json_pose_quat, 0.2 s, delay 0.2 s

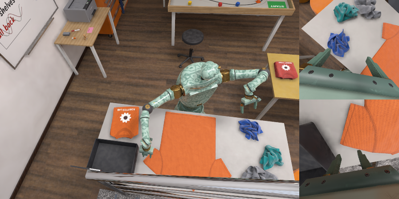R 506 -671 126, 23 -13 -96, 49 87 0, 50. L 477 250 294, 47 -1 -88, 1 -100 1, 110. Base. Camera 994 -656 1766, -53 10 -85, 32 94 -9
{"right": {"position": [0.506, -0.671, 0.126], "rotation": [0.130, 0.251, 0.959, -0.035], "gripper": 0.050}, "left": {"position": [0.477, 0.250, 0.294], "rotation": [0.005, 0.970, 0.004, 0.242], "gripper": 0.110}, "base": [0.000, 0.000, 0.000]}

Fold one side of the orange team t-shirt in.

{"right": {"position": [0.505, -0.683, 0.085], "rotation": [0.131, 0.251, 0.958, -0.036]}}
